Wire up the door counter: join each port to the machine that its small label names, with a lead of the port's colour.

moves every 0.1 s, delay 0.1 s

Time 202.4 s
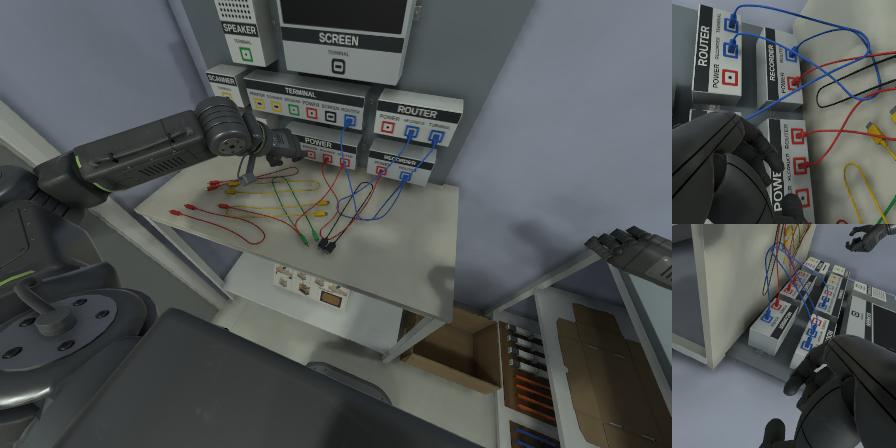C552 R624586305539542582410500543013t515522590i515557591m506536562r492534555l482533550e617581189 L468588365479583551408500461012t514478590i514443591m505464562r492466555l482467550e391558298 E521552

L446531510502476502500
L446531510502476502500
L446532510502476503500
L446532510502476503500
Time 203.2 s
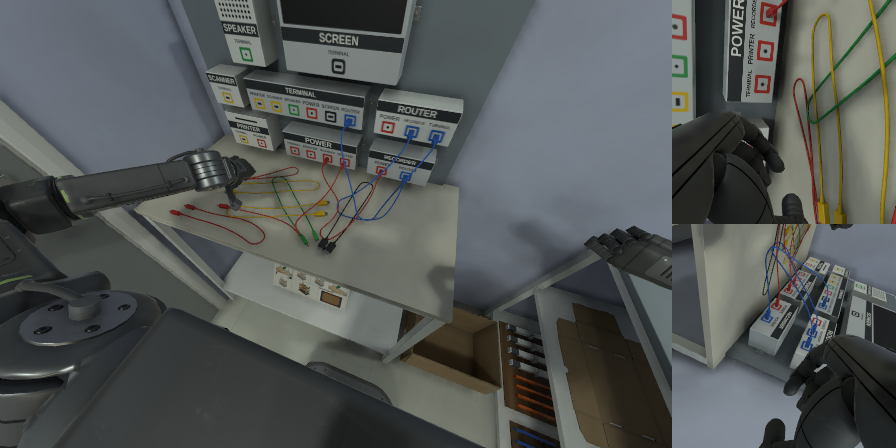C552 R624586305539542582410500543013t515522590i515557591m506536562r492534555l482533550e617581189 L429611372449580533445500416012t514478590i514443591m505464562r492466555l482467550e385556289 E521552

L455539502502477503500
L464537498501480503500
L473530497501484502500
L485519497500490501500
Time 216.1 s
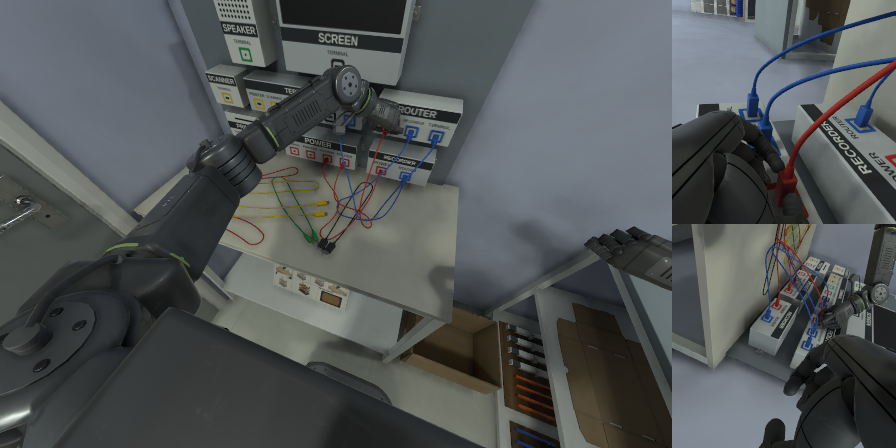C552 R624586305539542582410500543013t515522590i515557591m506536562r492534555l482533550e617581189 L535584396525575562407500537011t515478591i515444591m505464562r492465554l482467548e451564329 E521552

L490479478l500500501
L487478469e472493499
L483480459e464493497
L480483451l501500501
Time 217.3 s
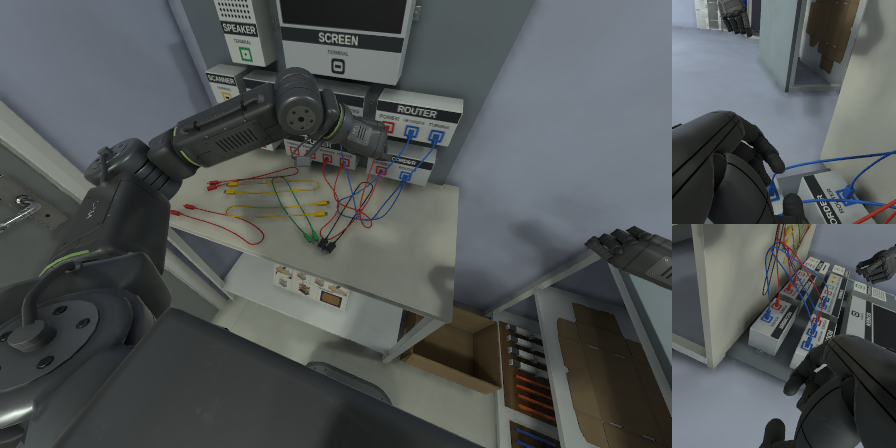C552 R624586305539542582410500543013t515522590i515557591m506536562r492534555l482533550e617581189 L518573350525574562407500537011t515478591i515444591m505464562r492466555l482467550e418562321 E521552

L491500478
L495500489
hold
hold
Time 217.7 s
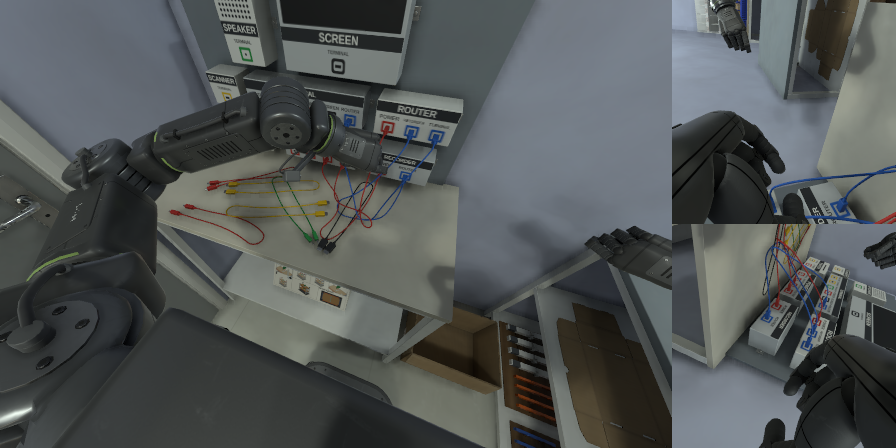C552 R624585305539542582410500543013t515522590i515557591m506536562r492534555l482533550e617581189 L516574343525575562407500537011t515478591i515444591m505464562r492466555l482467550e413560319 E521552

hold
hold
hold
L500499499
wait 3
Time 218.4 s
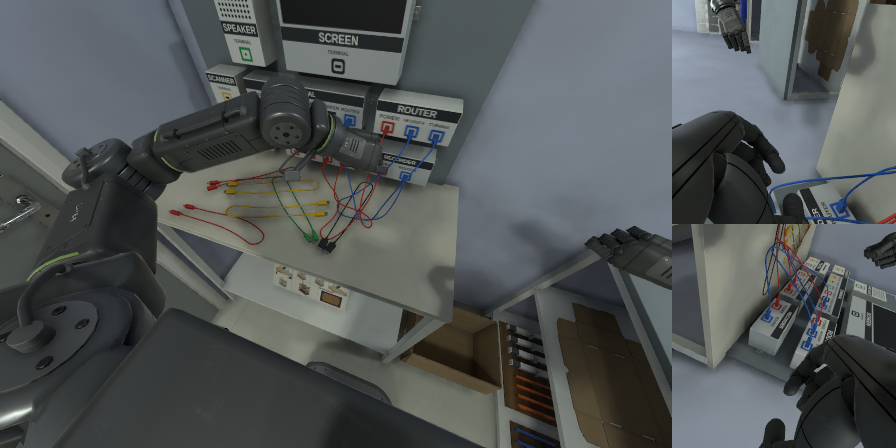C552 R624585305539542582410500543013t515522590i515557591m506536562r492534555l482533550e617581189 L516573342525575562407500537011t515478591i515444591m505464562r492466555l482467550e413560319 E521552

B501501500
B505509500
B511522500
B518535501
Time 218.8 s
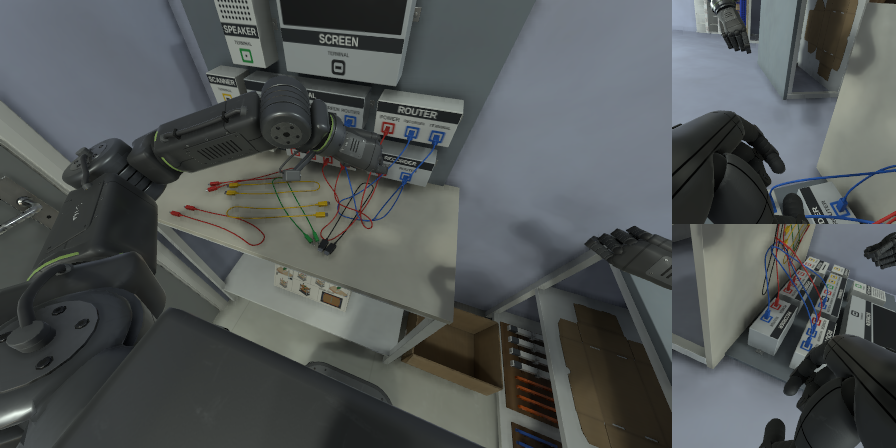C552 R624586305539542582410500543013t515522590i515557591m506536562r492534555l482533550e617581190 L515573343524575562407499537011t515478591i515444591m505464562r492466555l482467550e413560319 E521552

B521540501
B518535501
B511523501
hold
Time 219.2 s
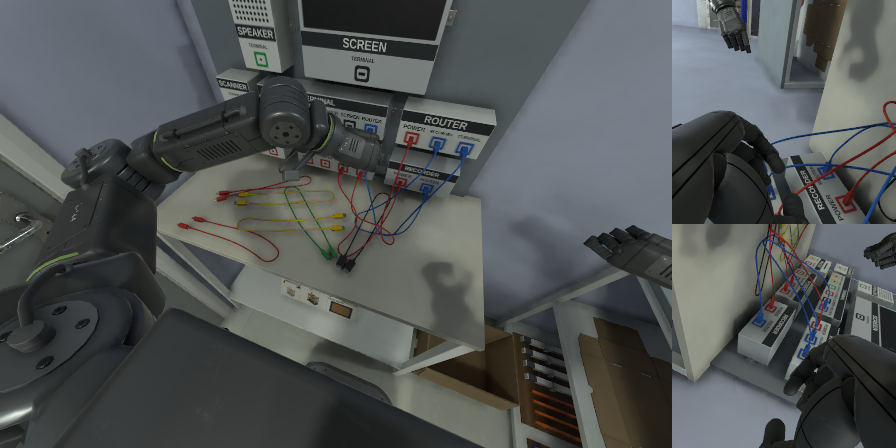C553 R625585304539542582410501543013t515522590i515557591m506536562r492534555l482533550e620581186 L516574342525575561407501537011t515478591i515444591m505464562r492466555l482467550e416560315 E521552

hold
hold
L500500500
hold
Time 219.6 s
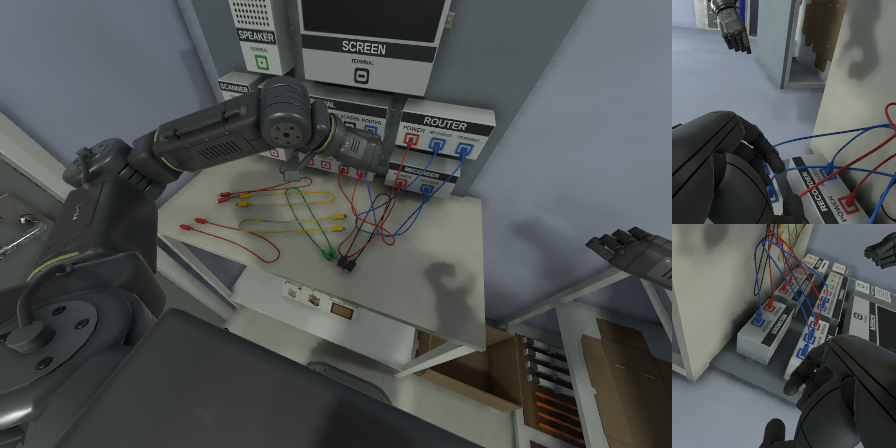C552 R624586305539542582410500543013t515522590i515557591m506536562r492534555l482533550e616582190 L516573343524575562407499537011t515478591i515444591m505464562r492466555l482467550e412560320 E520552

hold
hold
hold
hold
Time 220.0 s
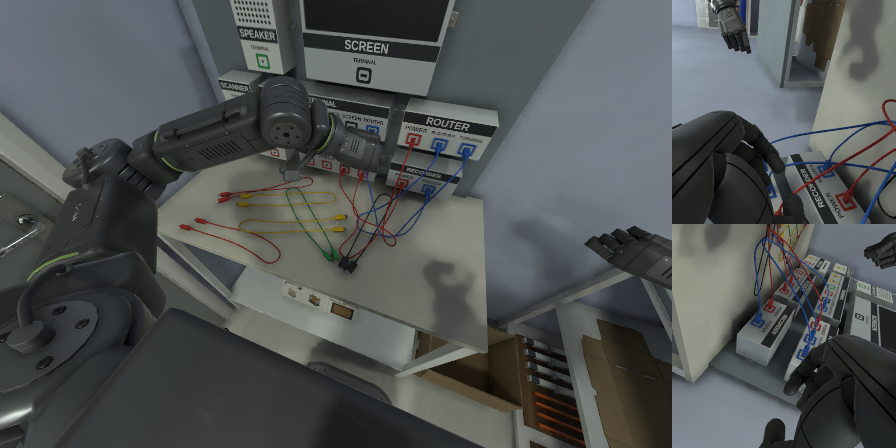C552 R624585305539542582410500543013t515522590i515557591m506536562r492534555l482533550e617581189 L516574342525575561407500537011t515478591i515444591m505464562r492466555l482467550e414560319 E521552

hold
hold
hold
L485505505500493500500
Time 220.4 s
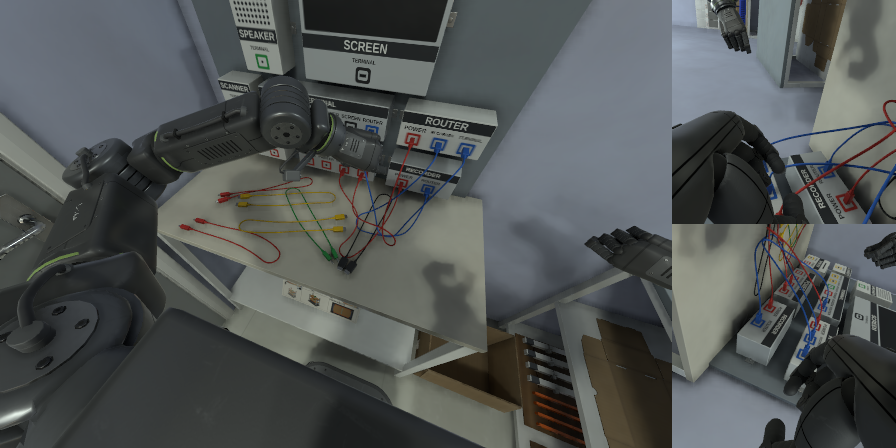C552 R624585305539542582410500543013t515522590i515557591m506536562r492534555l482533550e617581189 L516573342525575562407500537011t515478591i515444591m505464562r492466555l482467550e414560319 E521552

L471512510500486500500
L457518517500478500500
L449521520500474500500
L446523522500472500500
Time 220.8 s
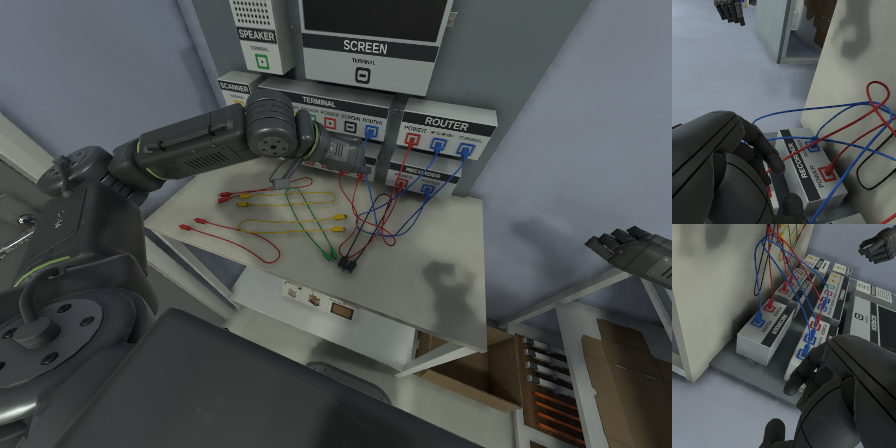C552 R624585305539542582410500543013t515522590i515557591m506536562r492534555l482533550e617581189 L505578347513575565402500520011t515478591i515444591m505464562r492466555l482467550e407561315 E521552

L445524522500471500500
L445524523500471500500
L445524523499471500500
L445524523499471500500
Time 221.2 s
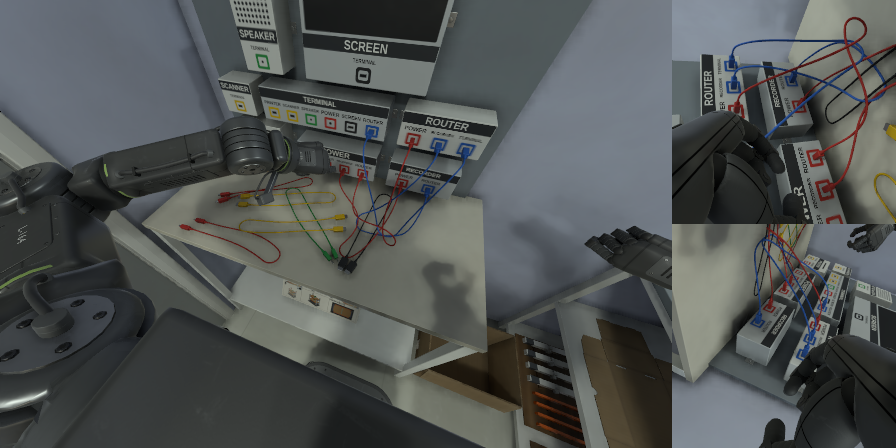C552 R624585305539542582410500543013t515522590i515557591m506536562r492534555l482533550e617581189 L486587355491575565401501485011t515478591i515444591m505464562r492466555l482467550e397561305 E521552

L444524523500471500500
L444524523500471501500
L444524523500471501500
L445524523500470500500
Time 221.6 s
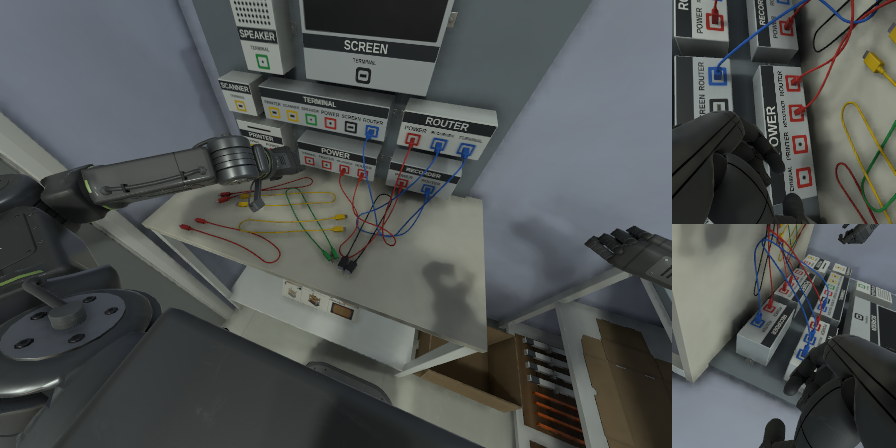C552 R624585305539542582410500543013t515522590i515557591m506536562r492534555l482533550e617581189 L466595363469576557412500452011t515478591i515444591m505464562r492466555l482467550e391560298 E521552

L445525524500470500500
L444525524500470500500
L444525524500471500500
L444525524500471500500
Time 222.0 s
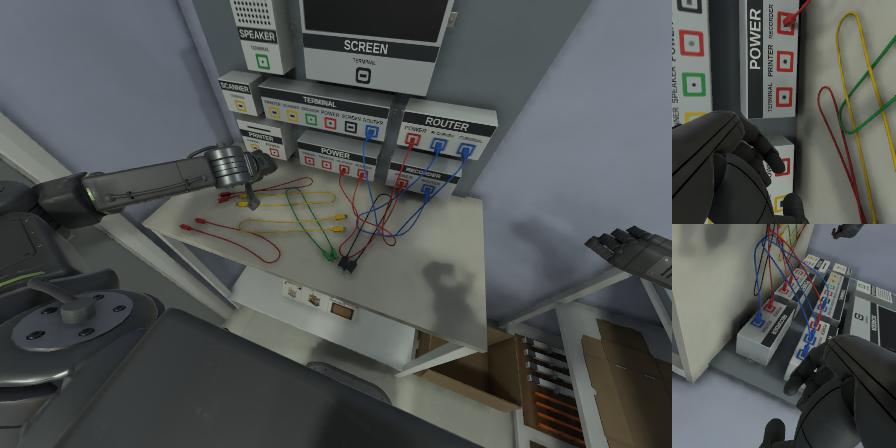C552 R624585305539542582410500543013t515522590i515557591m506536562r492534555l482533550e617581189 L446604371451576543435500424011t515478591i515444591m505464562r492466555l482467550e389560295 E521552

L444525524500470500500
L444525524500470500500e508507510
L445526523500470500500e510509512
L448531522500470500500
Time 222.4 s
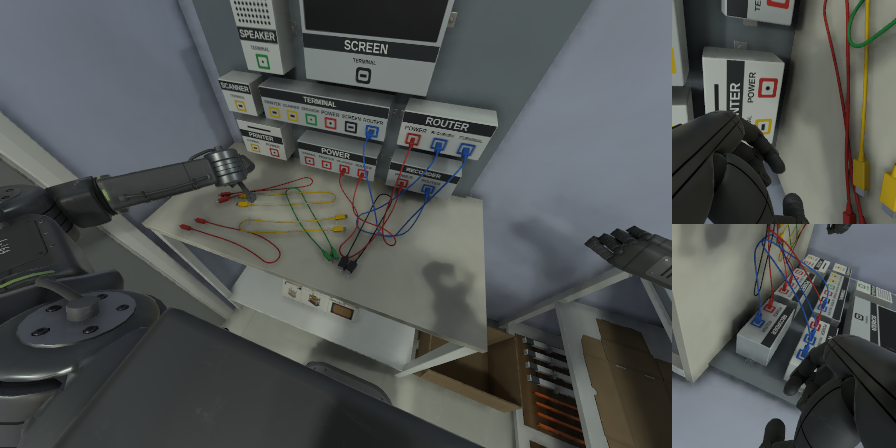C552 R624585305539542582410500543013t515522590i515557591m506536562r492534555l482533550e617581189 L425613379440577522465500406011t515478591i515444591m505464562r492466555l482467550e390562296 E521552

L454536519500471500500
L464537515500475500500
L474532511500480500500
L485520506500488500500
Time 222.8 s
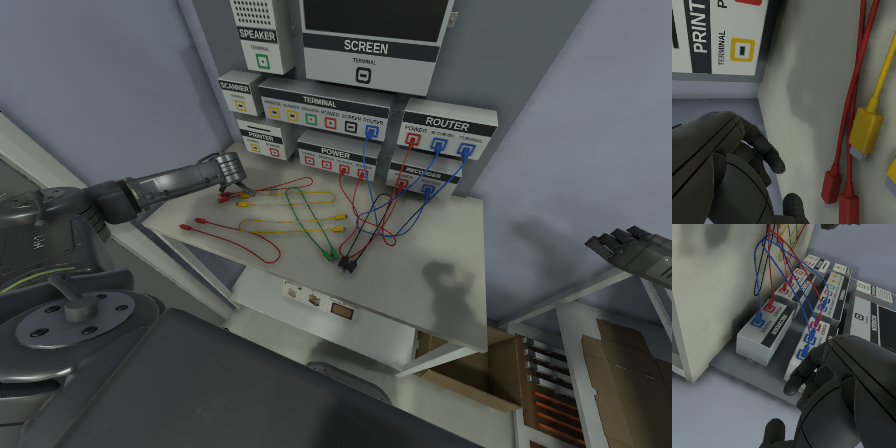C552 R624585305539542582410500543013t515522590i515557591m506536562r492534555l482533550e617581189 L410625385436577501498500400011t515478591i515444591m505464562r492466555l482467550e395568301 E521552

hold
hold
hold
hold
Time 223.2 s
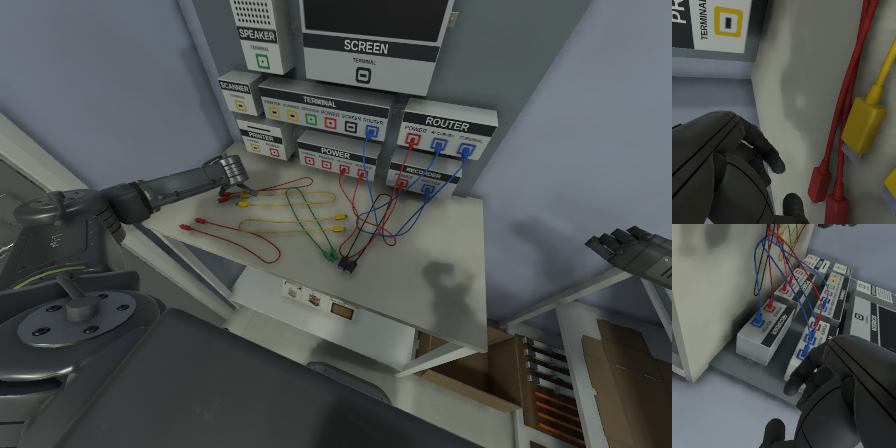C552 R624585305539542582410500543013t515522590i515557591m506536562r492534555l482533550e617581189 L407629386436577496506500400011t515478591i515444591m505464562r492466555l482467550e398571303 E521552

hold
hold
hold
L501500500
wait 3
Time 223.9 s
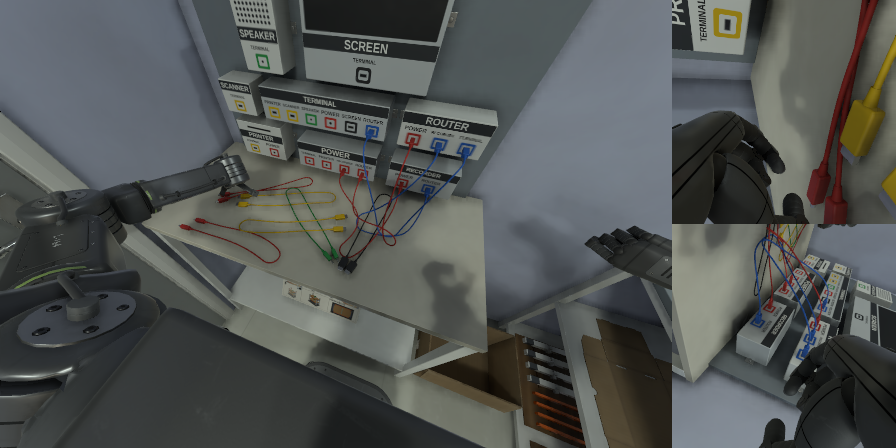C552 R624585305539542582410500543013t515522590i515557591m506536562r492534555l482533550e617581189 L407629386436577497505500400011t515478591i515444591m505464562r492466555l482467550e398571303 E521552

hold
L499504498500495501500
L498510497500491501500
L498514497500490501500
L498514498500492500500
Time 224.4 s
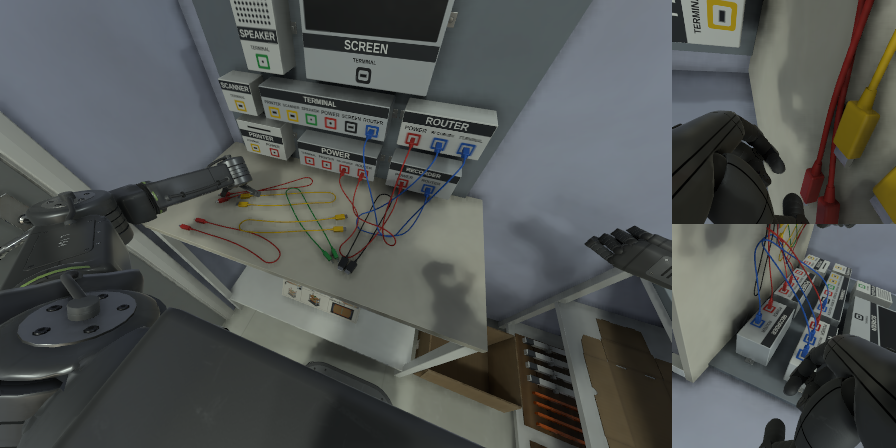C552 R624585305539542582410500543013t515522590i515557591m506536562r492534555l482533550e617581189 L407631386436576492512500401011t515478591i515444591m505464562r492466555l482467550e399572304 E521552

L499513499500495500500
L499512499
L500510499t501500501
hold
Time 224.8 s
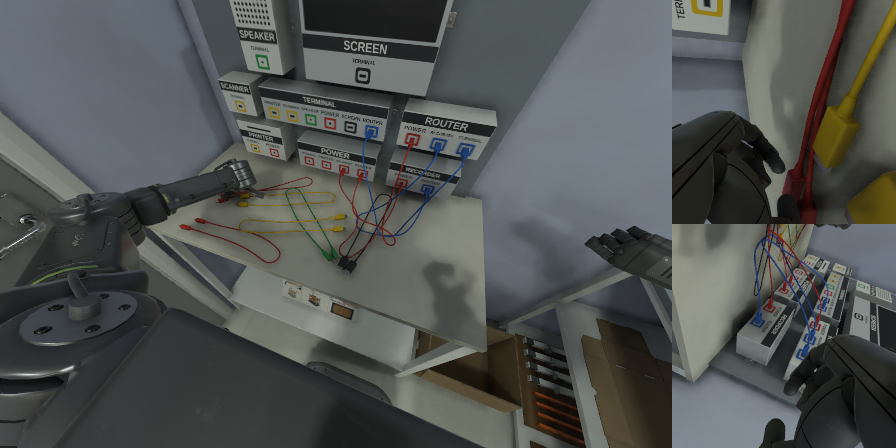C552 R624586305539542582410500543013t515522590i515557591m506536562r492534555l482533550e617581190 L407635386436576489518500402009t511476589i515444591m505464562r492466555l482467550e402575307 E521552

L498507500t506502502
Lt507502503
Lt509503503
L497505500t507501503i500502500
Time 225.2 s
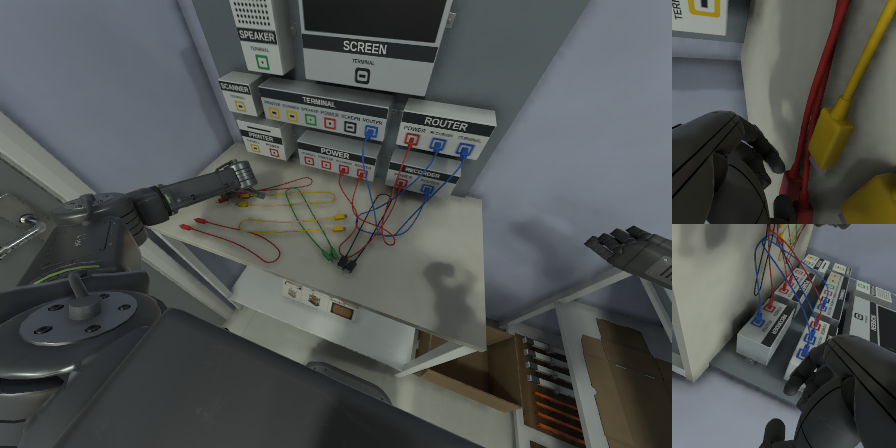C552 R624586305539542582410500543013t515522590i515557591m506536562r492534555l482533550e617581190 L407635386436576488518500402009t509475588i515444591m505464562r492466555l482467550e402576307 E521552

L497500500t506497501i501505498m500500499r500500499l500500499
L497496500t506489497i502512494m500500498r500500498l500500498
L496498500t506482493i503517490m500500497r500500497
L496501499t503503502i499496502m500500501r500500501l500500501
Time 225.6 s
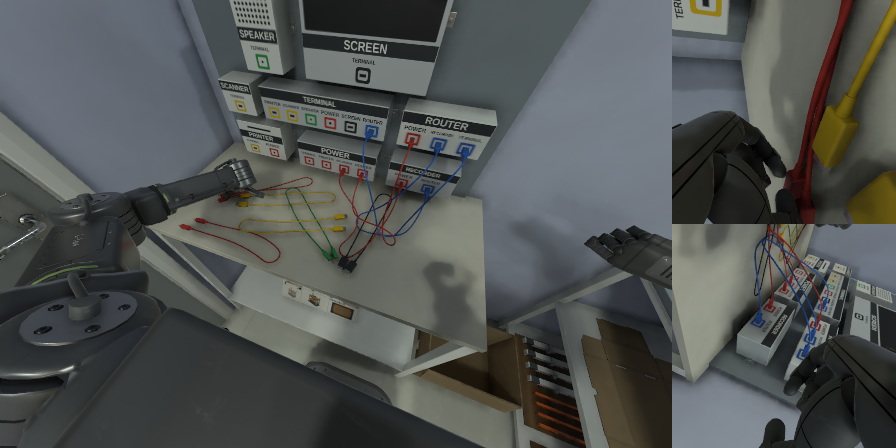C552 R624585305539542582410500543013t515522590i515557591m506536562r492534555l482533550e617581190 L407634386437576488518500402001t513471588i516451589m505464561r492466554l482467549e402575306 E521552

L497505498t502505503i499494503
L497508498t502506503i498493503
Lt502506503i499497502
L498507499t503507503
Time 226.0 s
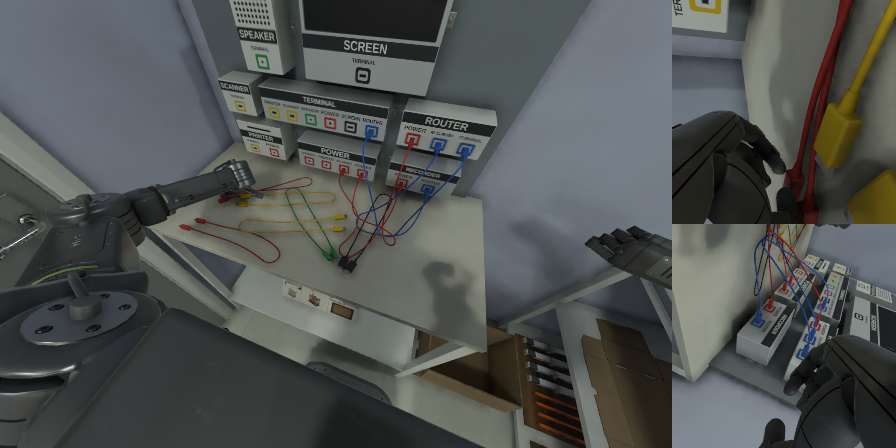C552 R624585305539542582410500543013t515522590i515557591m506536562r492534555l482533550e617581190 L406635386436576488518500402005t513472588i515445592m505464562r492466555l482467550e402575306 E521552

Lt504507504i500501499
Lt505507504i500501499
Lt506507504
L498504498t507510505i500499500
L498498498t507511506
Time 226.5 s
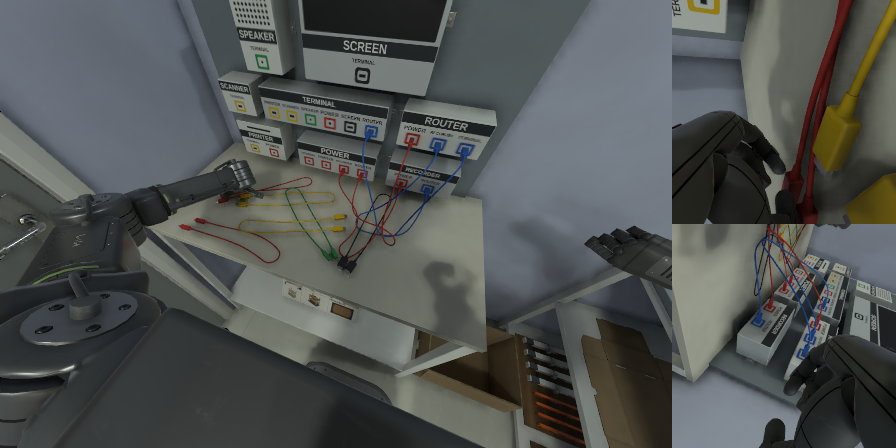C552 R624586305539542582410500543013t515522590i515557591m506536562r492534555l482533550e617581190 L406635386437576488518500402006t512473588i515445591m505464562r492466556l482467550e402575307 E521552

L498491498t508511506
L499487498
L500485498t505506502
L502488499t499498499
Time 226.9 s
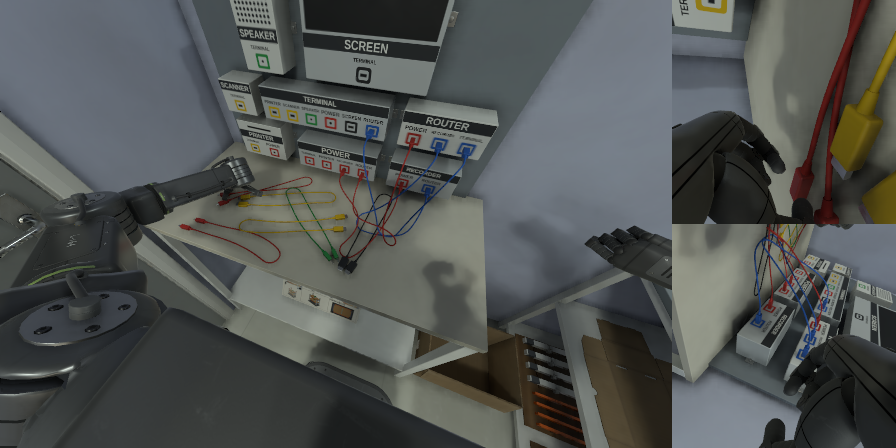C552 R624585305539542582410500543013t515522590i515557591m506536562r492534555l482533550e618581189 L406632385436576488518500402017t519483594i515444592m505464562r492466556l482467550e401574305 E521552

Lt496494497
L500498499t495493497
hold
hold
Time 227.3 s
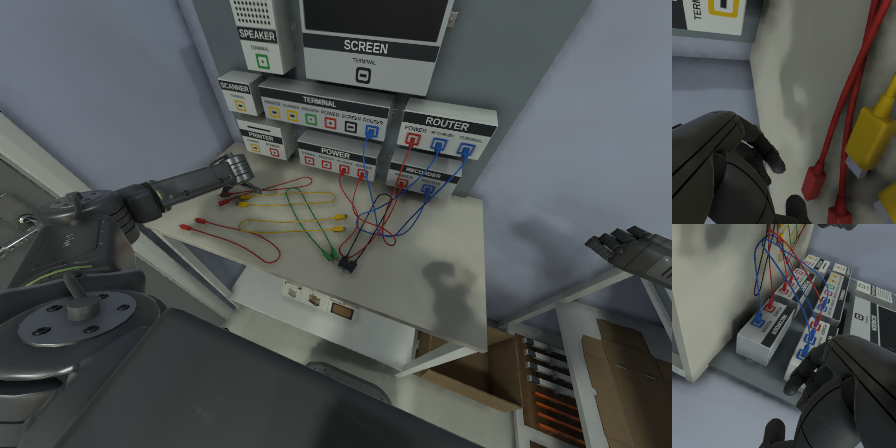C552 R624585305539542582410500543013t515522590i515557591m506536562r492534555l482533550e617581189 L406630386436576489518500402012t515478591i515444592m505464562r492466556l482467550e401573305 E521552

hold
L499502499497500499500i500501500
L498504499494501498500t500499499i500503499
L497506500493501498500t501490495i502511495m500500498r500500498l500500498
L497507500494501499500t500499499i500502499m500500501r500501500l500501500
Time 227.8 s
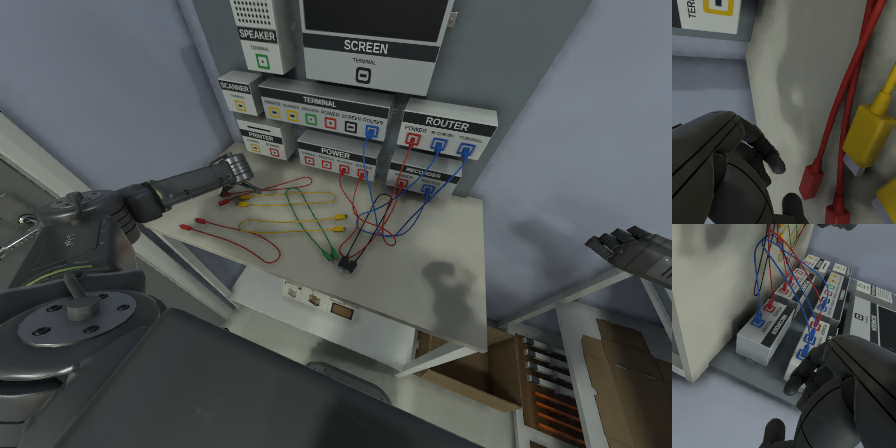C552 R624585305539542582410500543013t515522590i515557591m506536562r492534555l482533550e617581189 L406631385437576486518497402010t514477591i515445591m505464562r492466556l482467550e401573306 E521552

L498508500t500501501i500498502m500500501r500500501
L499508499i499494503r500500501l500500501
L500506499
hold
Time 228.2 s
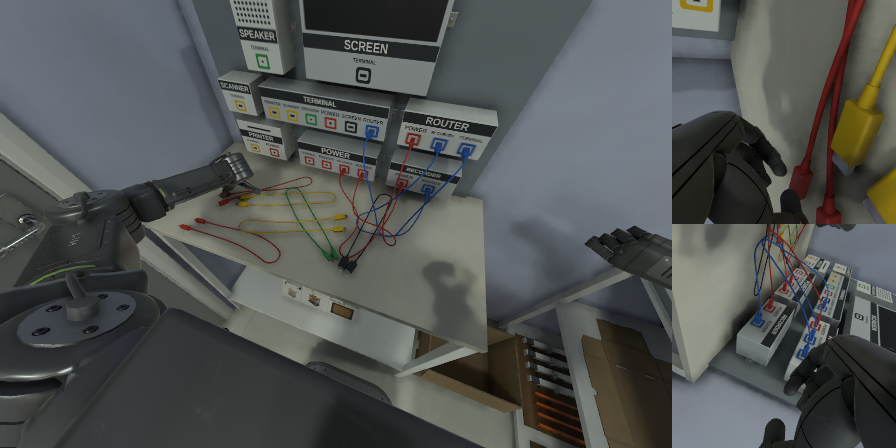C552 R624585305539542582410500543013t515522590i515557591m506536562r492534555l482533550e617581189 L405634386438576483517491402007t515475590i515447592m505464563r492466556l482468550e402574306 E521552

hold
hold
Lt500497500i500503500
Lt500495500i500505500
Li500505500
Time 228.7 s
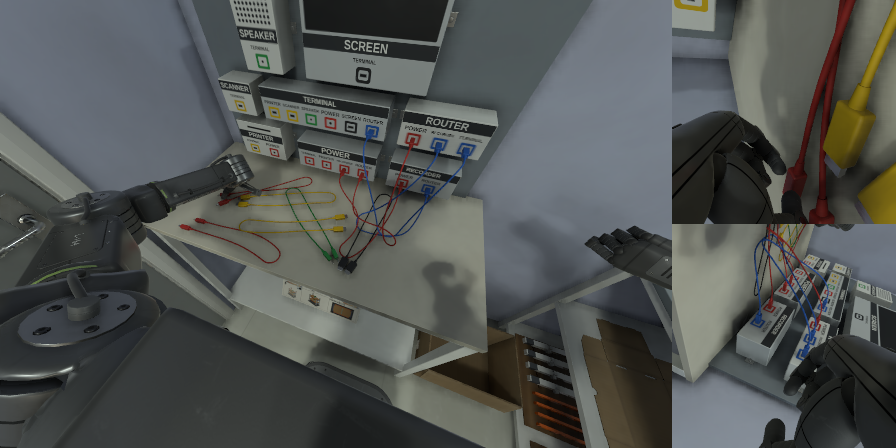C552 R624585305539542582410500543013t515522590i515557591m506536562r492534555l482533550e617581189 L406634386438576483517491402007t515474591i515447592m505464563r492466556l482467550e403575306 E521552

Li501505500
Li501505500
Lt500502499i500502499
Lt500501498i500502498m500500498r500500498l501500498
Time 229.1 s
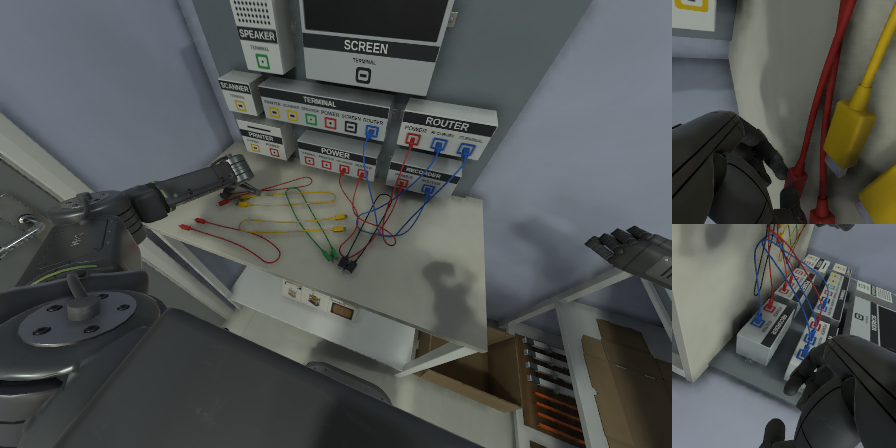C552 R624585305539542582410500543013t515522590i515557591m506536562r492534555l482533550e617581189 L406634386438576483517491402002t514472591i516451593m505464563r492466556l482467550e403575306 E521552

Li500501498m500500497
Lt501497499i501503499r500500497
Lm500500497l500500498
Li500502500r500500498
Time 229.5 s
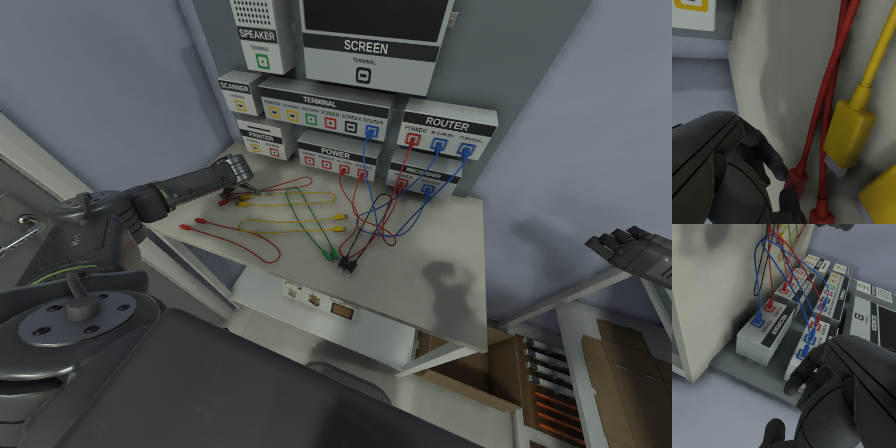C552 R624585305539542582410500543013t515522590i515557591m506536562r492534555l482533550e617581189 L406634386438576483517491402002t514473590i516452591m505464560r492466553l482467548e403575306 E521552

Lr500499498
L499500500m500500499l500499499
L498500506500504500500
L497500512500508500500
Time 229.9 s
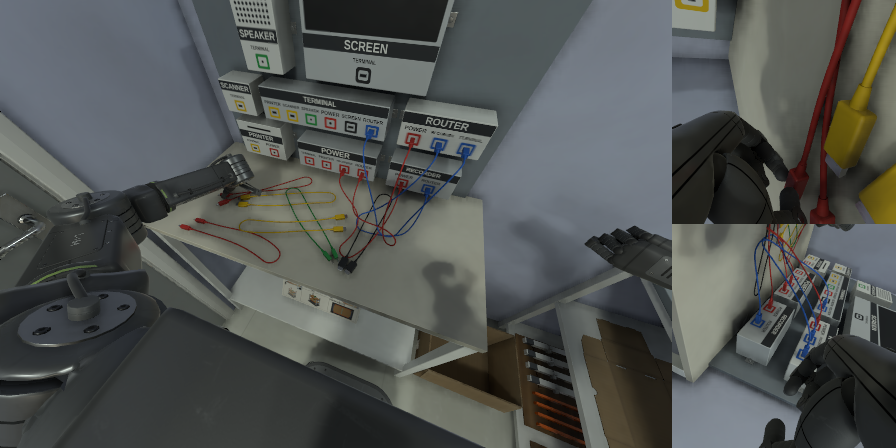C552 R624585305539542582410500543013t515522590i515557591m506536562r492534555l482533550e617581189 L405634386438576483516491402002t515473590i515452592m505463558r492465551l482467547e403575307 E521552

L497500516500510500500
L497500514500509500500
L498499509
hold
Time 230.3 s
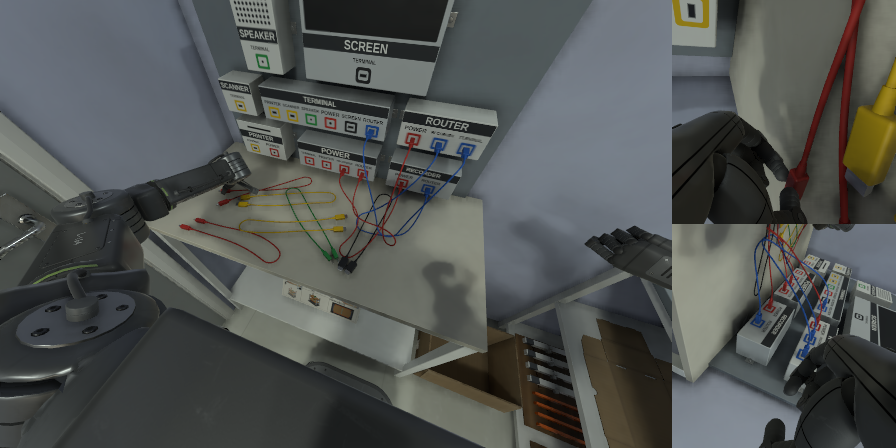C552 R624585305539542582410500543013t515522590i515557591m506536562r492534555l482533550e617581189 L404634391436576489506491401002t515473590i515452592m505463558r492465551l482466546e403575307 E521552

hold
hold
hold
hold
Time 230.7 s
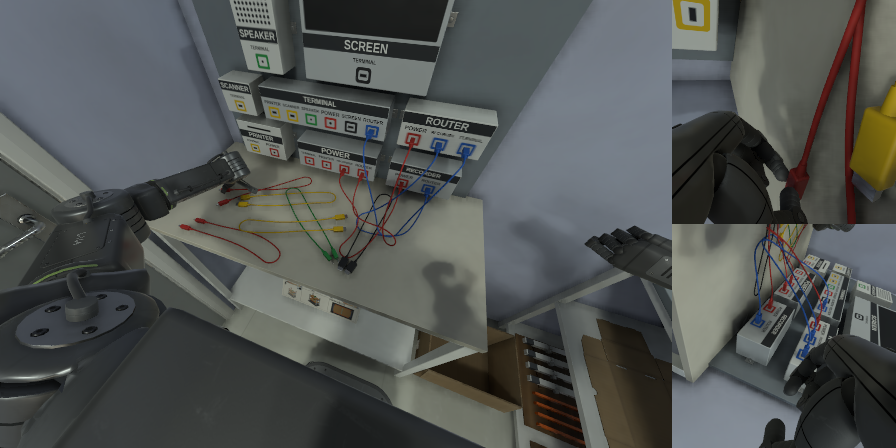C552 R624585305539542582410500543013t515522590i515557591m506536562r492534555l482533550e617581189 L404634392436576490505491401002t515473590i515452592m505463558r492465551l482466546e404575307 E521552

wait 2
Lt500498500
Lt501500500i500501500
Lt500501500i500499500
Lt500502500i500498500
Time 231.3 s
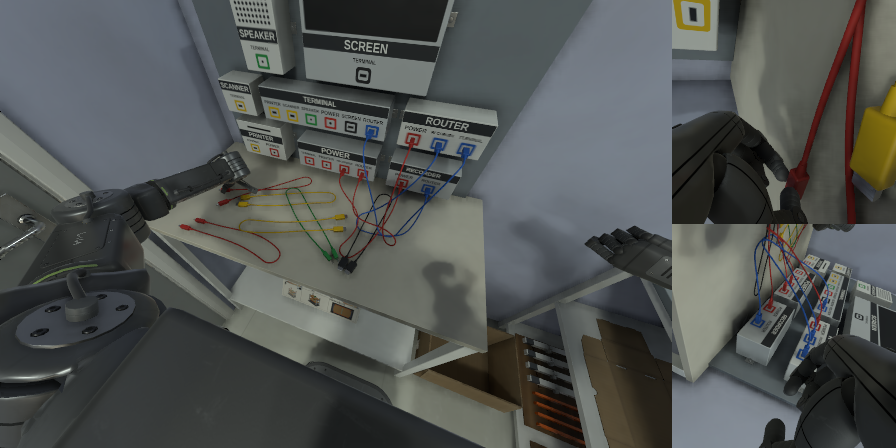C552 R624585305539542582410500543013t515522590i515557591m506536562r492534555l482533550e617581189 L404634392436576490505491401002t515473590i515452592m505463558r492465551l482466546e404575307 E521552

Lt500503500i500497500
Lt500504500i500496500
Lt500504500i499494500m500500502r500500502l500500501
Lt500502500i499495500m500500504
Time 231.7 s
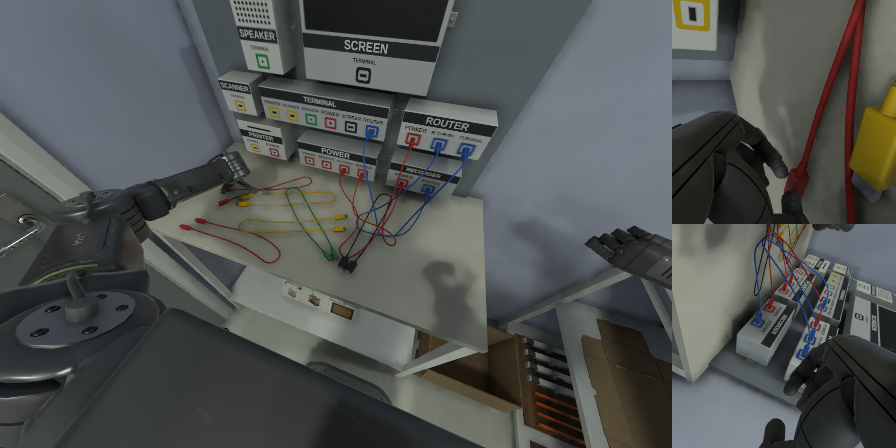C552 R624585305539542582410500543013t515522590i515557591m506536562r492534555l482533550e617581189 L404634392436576490505491401007t515476590i515449592m505464558r492465551l482466546e404575307 E521552

Ll500500501
Lm500500503r500500502l500500501
Ll500500501
Ll500500501
L500497499502500500500r500500501l500500501
L501491499504500500500
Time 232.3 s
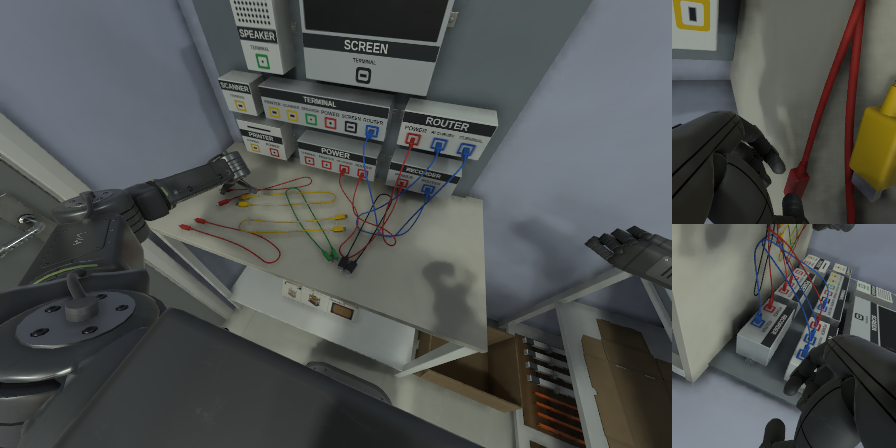C552 R624585305539542582410500543013t515522590i515557591m506536562r492534555l482533550e617581189 L404634392436576490505491401011t515477590i514444592m505464562r492465554l482466548e404575307 E521552

L501488499506500500500r500501501
L501489499507500500500l501501501
L500493499506500500500
hold
